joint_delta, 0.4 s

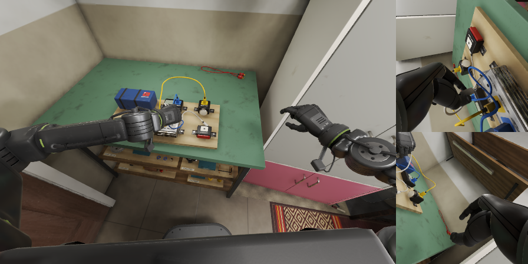R joints 69 106 -93 140 -42 -17 107, 428 -298 180, 69 11 -72, 60 46 65, 19, tips 13 18 104, 13 61 106, 5 37 62, -8 33 55, -18 33 50. L joints 72 47 -89 126 21 -56 3, 518 81 111, 74 23 -63, -26 97 5, 3, tips 13 -28 105, 13 -50 106, 5 -37 54, -8 -35 48, -18 -34 44. Torso joints 670. Base. Head -3 53. Camera 126 -4 531, 60 -3 -80, -5 -100 0

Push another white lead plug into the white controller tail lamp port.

R500500500500500499500500t500499501i500500500m500500499r500500500l500500500 L475499494489468513506497t501495499i501506498m500500502r500500501l501501501 B500500500 E501500
